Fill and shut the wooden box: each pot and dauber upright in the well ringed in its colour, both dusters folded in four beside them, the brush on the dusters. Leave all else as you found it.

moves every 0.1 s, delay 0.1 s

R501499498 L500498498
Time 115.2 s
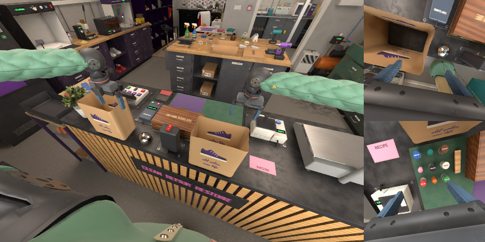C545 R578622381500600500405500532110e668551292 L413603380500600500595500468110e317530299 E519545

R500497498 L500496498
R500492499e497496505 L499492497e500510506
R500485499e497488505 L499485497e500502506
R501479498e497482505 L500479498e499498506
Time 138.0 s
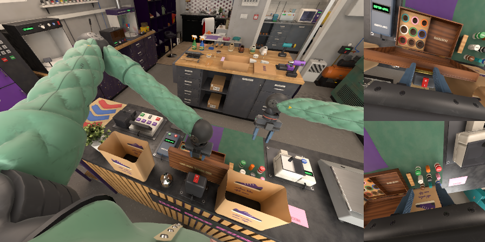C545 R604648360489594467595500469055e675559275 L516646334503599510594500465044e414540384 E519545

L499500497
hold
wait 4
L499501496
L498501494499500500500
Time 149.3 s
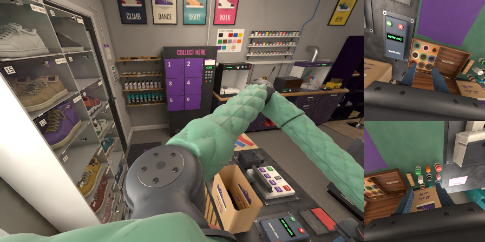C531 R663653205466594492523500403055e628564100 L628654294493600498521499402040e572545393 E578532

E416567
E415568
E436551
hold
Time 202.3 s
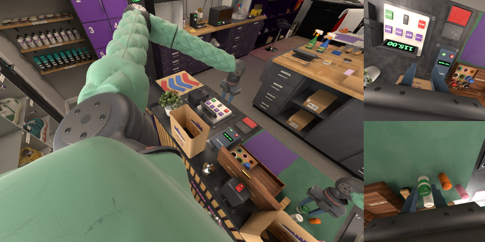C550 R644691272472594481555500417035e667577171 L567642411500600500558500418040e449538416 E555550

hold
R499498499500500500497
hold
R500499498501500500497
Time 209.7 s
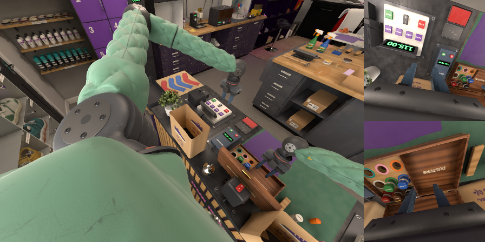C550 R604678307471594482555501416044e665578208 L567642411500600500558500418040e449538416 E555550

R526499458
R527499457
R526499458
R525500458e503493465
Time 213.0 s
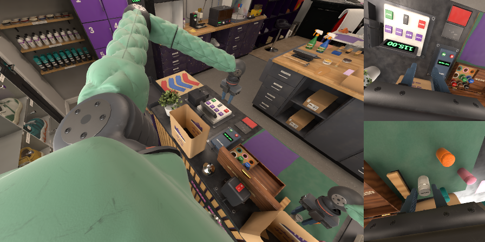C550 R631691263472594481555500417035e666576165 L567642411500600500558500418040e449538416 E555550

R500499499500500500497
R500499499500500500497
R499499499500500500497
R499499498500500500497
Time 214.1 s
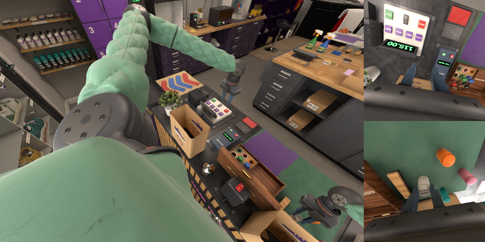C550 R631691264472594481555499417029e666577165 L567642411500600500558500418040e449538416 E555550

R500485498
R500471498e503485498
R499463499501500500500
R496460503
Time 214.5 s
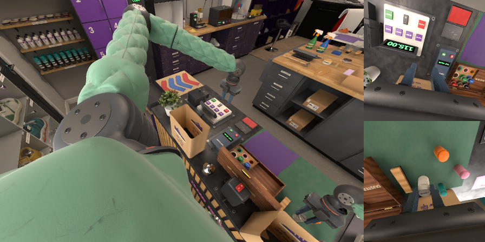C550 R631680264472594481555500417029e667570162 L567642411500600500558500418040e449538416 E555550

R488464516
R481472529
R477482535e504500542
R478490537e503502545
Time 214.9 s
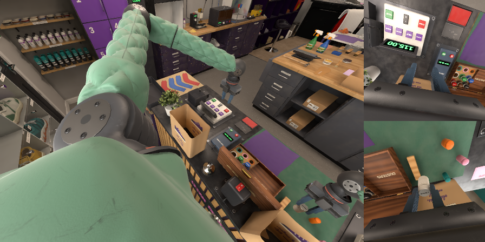C550 R624668275472594481555500417029e669567172 L567642412500600500558500418040e449539417 E555550

R478494539e501505549
R477495539e499508549
R476495539e497508549
R474497539e495508551
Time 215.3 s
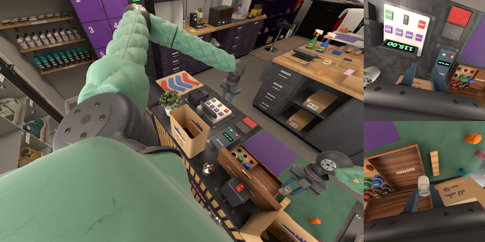C550 R614667292472594481555500417029e668569190 L567642411500600500558500418040e449538416 E555550

R474497540
R474498538
R473499538
R472500537
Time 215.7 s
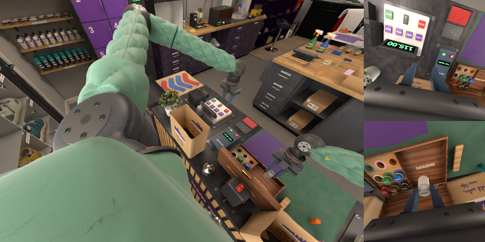C550 R602666310472594481555500417029e665572210 L567642411500600500558500418040e449538416 E555550

R471500537
R470500537
R472501535e483507546
R473502535e481508545
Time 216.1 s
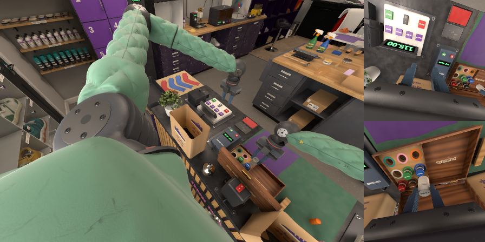C550 R590667326472594481555500417029e659575229 L567642411500600500558500418040e449538415 E555550

R474505536
R475510534
R480520526
R487529517
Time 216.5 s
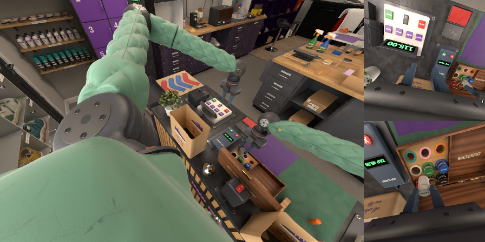C550 R580673341472594481555500417029e651580244 L567642410500600500558500418040e450538415 E555550

R494530507
R499523500
R500512498
hold
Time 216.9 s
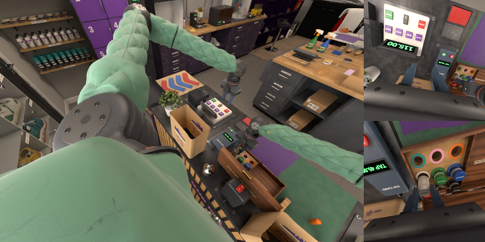C550 R578683343471594481555500417029e648587247 L568642410500600500558500418040e450538415 E555550

hold
hold
hold
hold
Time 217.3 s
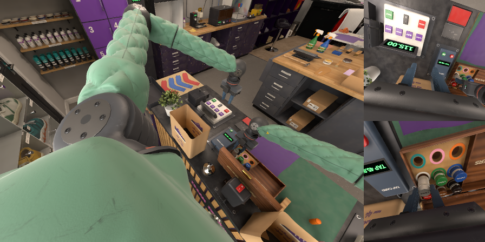C550 R578683343472594481555500417029e648587247 L567642410500600500558500418040e450538415 E555550

hold
R500499498
R500500498
R499502498
R499504499
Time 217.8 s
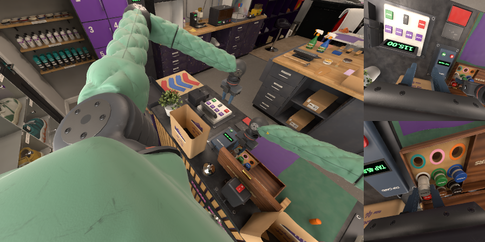C550 R578684343472594481555500417029e648587247 L567642410500600500558500418040e450538415 E555550

R500504499
R500503499
R500503498
R500504498
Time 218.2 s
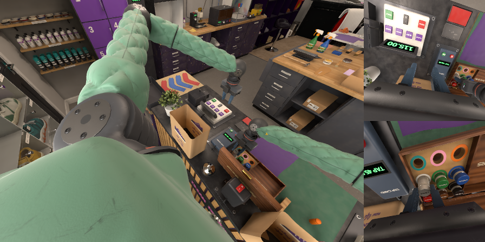C550 R578686343472594481555500417029e647589247 L567642410500600500558500418040e450538415 E555550

R500504498
R499503498
R499502498
R500501499
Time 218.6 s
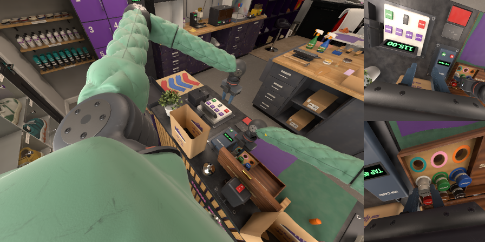C550 R578688343472594481555500417029e647590247 L567642410500600500558500418040e450538415 E555550

hold
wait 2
R499499498500500500507
hold
hold
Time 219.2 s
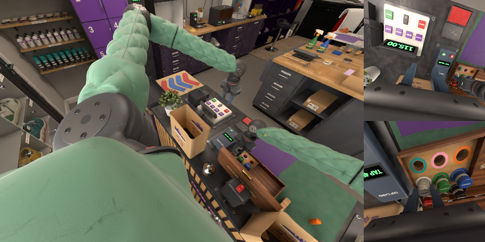C550 R578689343472594481555500417029e646590248 L567642410500600500558500418040e450538415 E555550

hold
hold
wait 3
R500487499
R503475497
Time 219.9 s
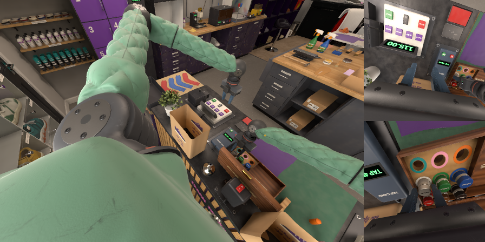C550 R578688343471594481555500417036e647589247 L567642410500600500558500418040e450538415 E555550

R513471487
R523475476
R528485470
R530493468
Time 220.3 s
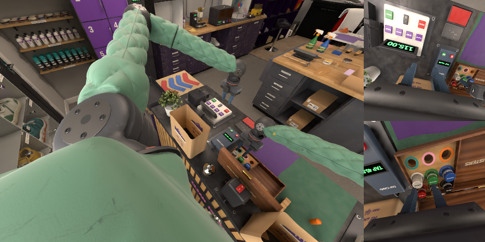C550 R585678337472594481555500417036e654582237 L568642410500600500558500418040e450538415 E555550

R531498467e513495473
R529499468
R530499467
R530499466
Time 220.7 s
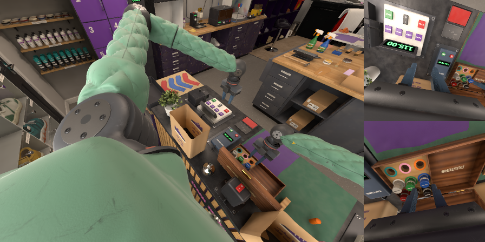C550 R598677323471594481555500417036e661579222 L567642411500600500558500418040e449538415 E555550

R531499464
R532499463
R532499464
R531499464e507493469
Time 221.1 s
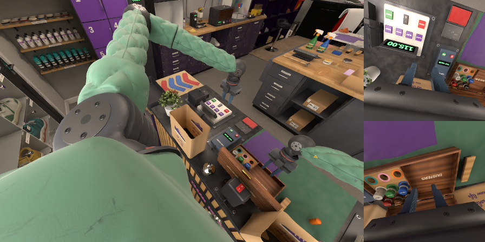C550 R613677308471594481555500417036e666577204 L567642411500600500558500418040e449538415 E555550

R530500464
R530500464
R530500463
R529499464
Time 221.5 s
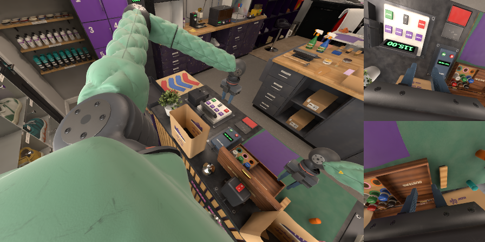C550 R626677293471594481555500417036e668573188 L567642411500600500558500418040e449538416 E555550

R530500463
R529500463e500496471
R527500463e500493473
R525501465
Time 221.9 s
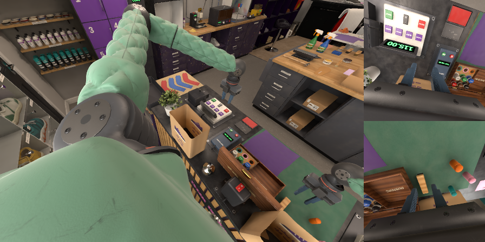C550 R639678278471594481555500417036e668570173 L567642411500600500558500418040e449538416 E555550

R524505465
R522510466
R517512473
R512511482
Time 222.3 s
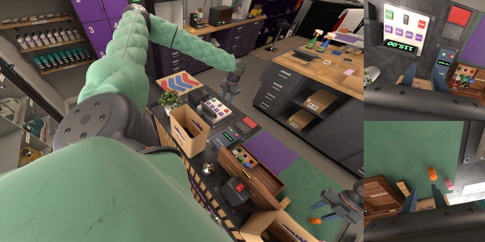C550 R649681264471594481555500417036e667570161 L567642411500600500558500418040e449538416 E555550

R506506491
R502501497
hold
hold
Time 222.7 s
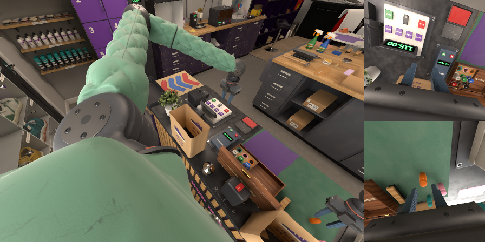C550 R652684261471594481555500417036e666571159 L567642412500600500558500418040e449538416 E555550

hold
hold
R499503498
R499508498
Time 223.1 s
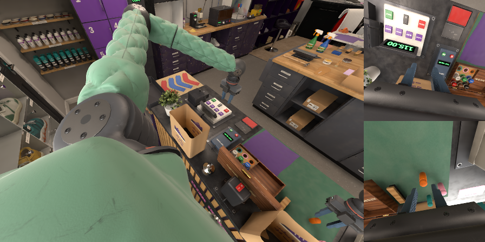C550 R651684261472594481555500417036e666571159 L567642411500600500558500418040e449538416 E555550

R499512499
R498513499
R498511499
R499507498
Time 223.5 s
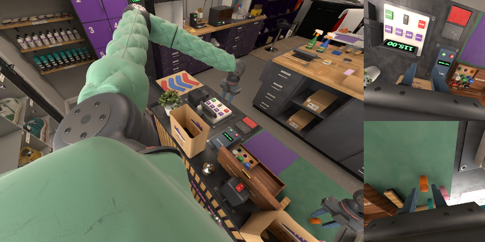C550 R651690261471594481555500417036e666574161 L567642412500600500558500418040e449538416 E555550

R500503498
hold
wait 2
R499499499500500500497
hold
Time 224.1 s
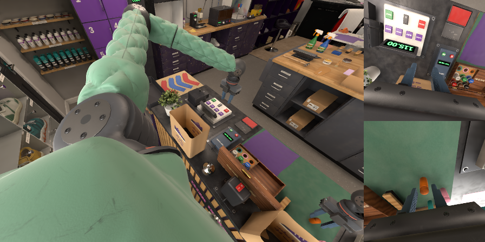C550 R651691261472594481555500417036e666574161 L567642412500600500558500418040e449538416 E555550

hold
R500499498500500500497
hold
R500499498500500500497
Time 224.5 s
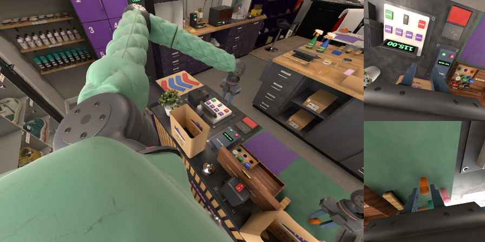C550 R651691261472594481555500417030e666574161 L567642411500600500558500418040e449538416 E555550

hold
R499498499501500500497
hold
R500499499500500500497
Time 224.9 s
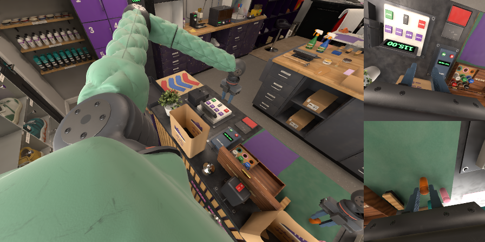C550 R651691261471594481555500417024e666574161 L567642411500600500558500418040e449538416 E555550

hold
R500499498500500500497
hold
R499499499500500500497
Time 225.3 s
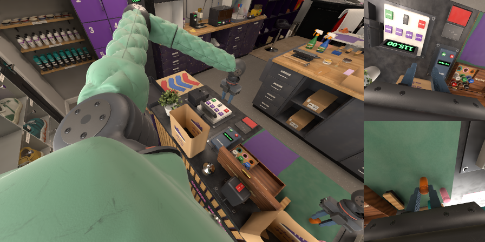C550 R651691261471594481555500417021e666574161 L567642412500600500558500418040e449538416 E555550

R499499499500500500497
R499499499500500500497
hold
R500499498
R500499498500500500497
R500492498e501497505
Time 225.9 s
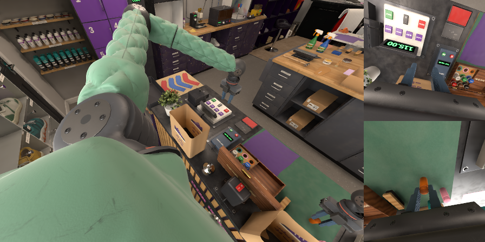C550 R651691261471594481555500417021e666574161 L567642411500600500558500418040e449538416 E555550

R499479499e502490502
R499467499e502486499
R499462500e502485497
R493461509e503486506
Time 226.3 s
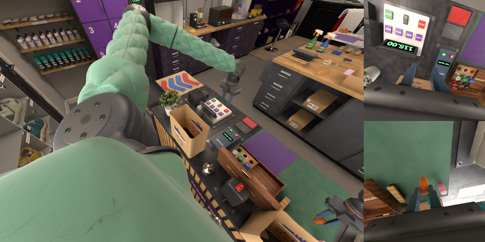C550 R651679261472594481555500416021e666568158 L567642411500600500558500418040e449538416 E555550

R483468522500500500500e505490521
R478477532
R476487536
R476492539
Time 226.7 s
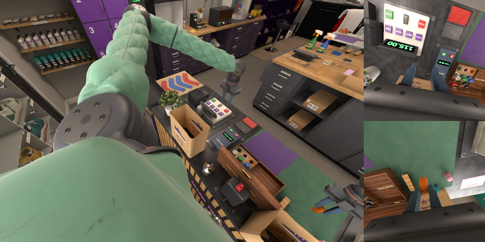C550 R642669274472594481555500417021e669565169 L567642412500600500558500418040e449538416 E555550

R476494539
R475495540
R474496539e499507549
R473497539e498505548
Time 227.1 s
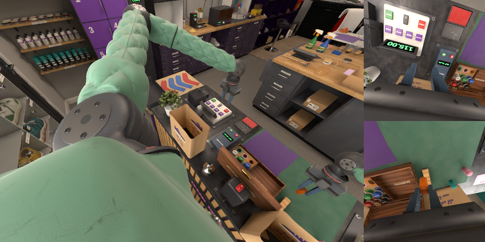C550 R631667291472594481555500417021e669567186 L567642411500600500558500418040e449538416 E555550

R472498538
R472500536
R470500537
R470501536
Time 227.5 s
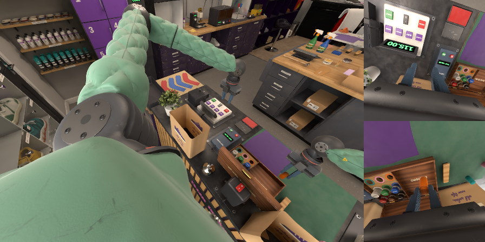C550 R619667308472594481555500417021e667570204 L567642411500600500558500418040e449538416 E555550

R470502536
R472504534
R472507535e485511545
R476515530
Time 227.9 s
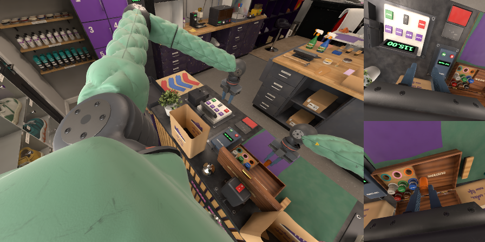C550 R606670325471594481555500417021e662574222 L567642411500600500558500418040e449538415 E555550

R484525521
R491530511
R497527503
R500517499
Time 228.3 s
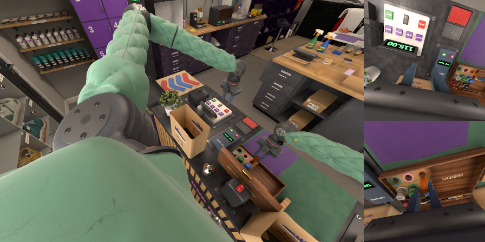C550 R602682331471594481555500417021e657582230 L567642410500600500558500418040e450538415 E555550

R500506497
R499500498
hold
hold
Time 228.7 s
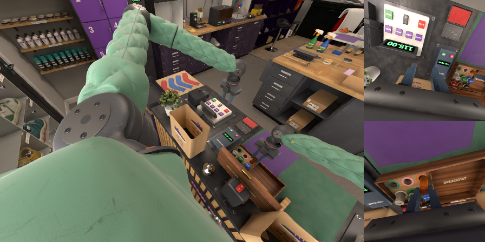C550 R602684331472594481555500417021e657583231 L567642411500600500558500418040e449538415 E555550

hold
hold
hold
R500499499
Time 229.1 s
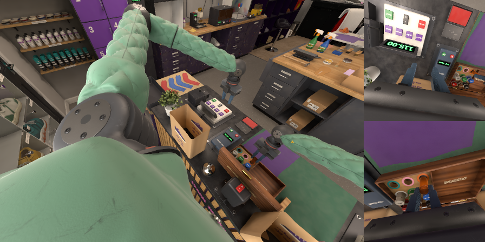C550 R602684331472594481555500416021e657583230 L567642410500600500558500418040e449538415 E555550

R499501499
R499503499
R499504499
R499504499
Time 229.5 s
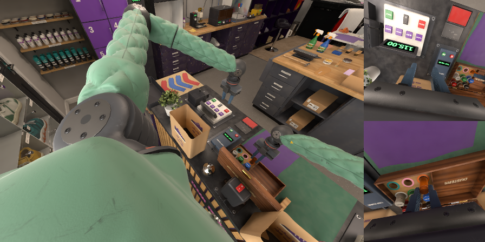C550 R602686331472594481555500416021e656584231 L567642410500600500558500418040e449538415 E555550

R500504499
R500503498
R500503498
R499503499
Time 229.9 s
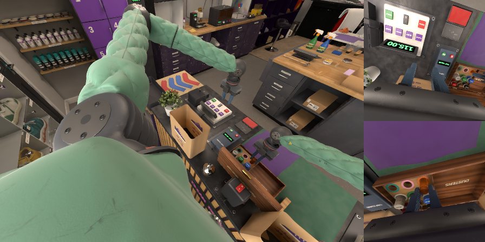C550 R602688331472594481555500416021e656585231 L567642410500600500558500418040e449538415 E555550

R499503499
R500502498
hold
hold
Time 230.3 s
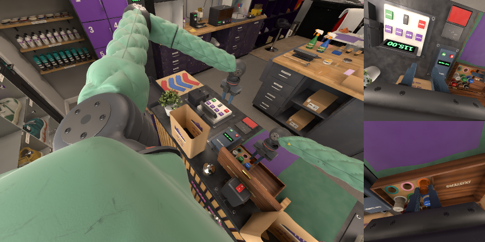C550 R602689331472594481555500416021e656586231 L567642410500600500558500418040e449538415 E555550

R499498499
hold
hold
R500499499500500500506
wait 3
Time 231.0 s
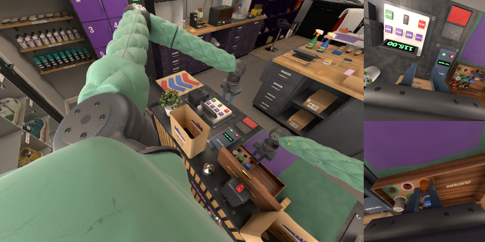C550 R602689331471594481555500416027e656586232 L567642410500600500558500418040e449538415 E555550

hold
hold
R499487498
R501475495501500500508
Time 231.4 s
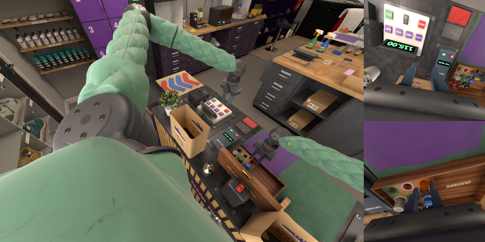C550 R602687331471594481555500417027e656585231 L567642410500600500558500418040e449538415 E555550

R509472483
R517476470500500500503
R521484464
R520494462e510493472
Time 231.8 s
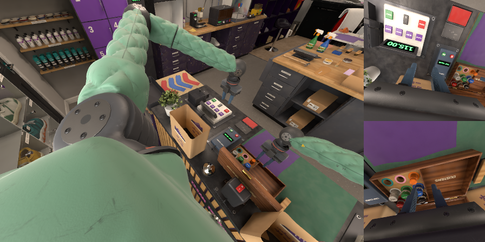C550 R608678321472594482555500417036e662578219 L567642410500600500558500418040e450538415 E555550

R520499461
R521499461
R520499460
R520499459
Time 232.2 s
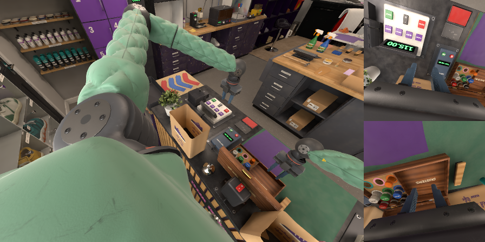C550 R617677304472594482555500416036e666575202 L567642411500600500558500418040e449538416 E555550

R520499458
R521499456e504493465
R521499455e503492464
R520499457
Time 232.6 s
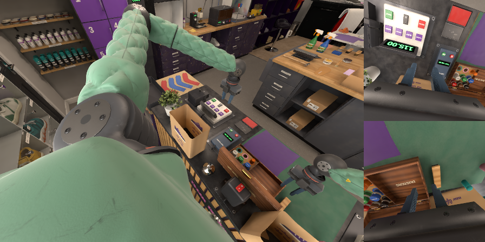C550 R626678286472594482555501416036e668571184 L567642411500600500558500418040e449538416 E555550

R519500457
R519500457
R518499457
R518499457
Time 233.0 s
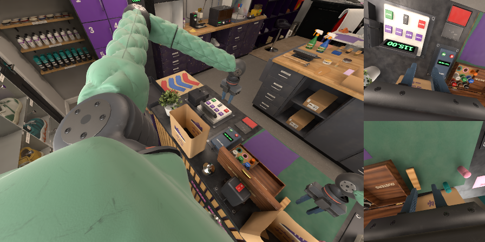C550 R635678268472594482555500417036e667569165 L567642411500600500558500418040e449538416 E555550

R518500457e495495466
R517501458e495493471
R516505459
R515510462
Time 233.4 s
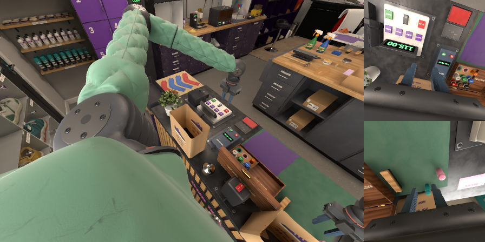C550 R642679250471594482555500416036e665566149 L567642412500600500558500418040e449538416 E555550

R511512471
R507511479
R503506489
hold
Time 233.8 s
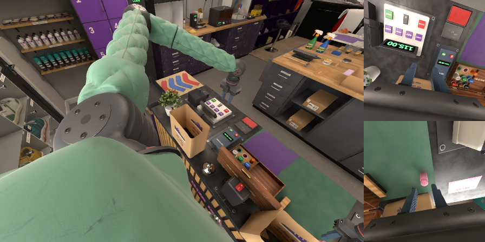C550 R646684241471594482555500417036e662568142 L567642412500600500558500418040e449538417 E555550

hold
hold
hold
hold
R499503499
